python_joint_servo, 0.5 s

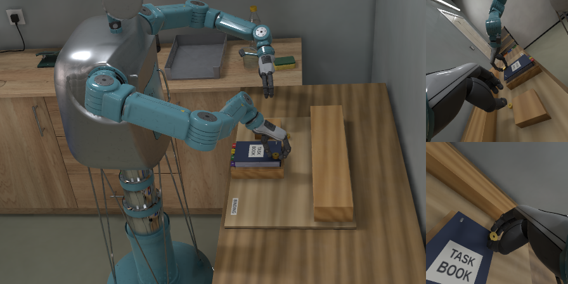R joints 77 16 -102 91 35 -77 98, 509 -40 933, 0 0 -100, 99 -16 0, 22, tips 15 28 124, 24 64 125, 6 65 125. L joints 61 59 -72 85 132 -54 -79, 475 235 1002, 7 -33 -94, -19 92 -34, 21, tips 15 -29 124, 24 -65 126, 6 -65 125. Torso joints 401. Base. Camera 599 -1634 2138, -15 80 -58, 99 11 -10
right.servo_j([1.345, 0.274, -1.777, 1.591, 0.606, -1.343, 1.714])
right.gripper.move(0.022)
right.move_thumb(0.015, 0.028, 0.124)
right.move_index(0.024, 0.064, 0.125)
right.move_middle(0.006, 0.065, 0.125)
left.servo_j([1.070, 1.034, -1.258, 1.477, 2.304, -0.934, -1.386])
left.gripper.move(0.021)
left.move_thumb(0.015, -0.029, 0.124)
left.move_index(0.024, -0.065, 0.126)
left.move_middle(0.006, -0.065, 0.125)
torso.move(0.401)
base.move(0.000, 0.000, 0.000)

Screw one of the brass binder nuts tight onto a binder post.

right.servo_j([1.469, 0.435, -1.924, 1.606, 0.822, -0.686, 0.963])
right.gripper.move(0.001)
right.move_thumb(0.016, 0.040, 0.122)
right.move_index(0.023, 0.057, 0.124)
right.move_middle(0.006, 0.057, 0.124)
left.servo_j([1.069, 1.034, -1.258, 1.478, 2.304, -0.933, -1.386])
left.move_thumb(0.015, -0.028, 0.124)
left.move_index(0.023, -0.065, 0.126)
left.move_middle(0.006, -0.064, 0.125)
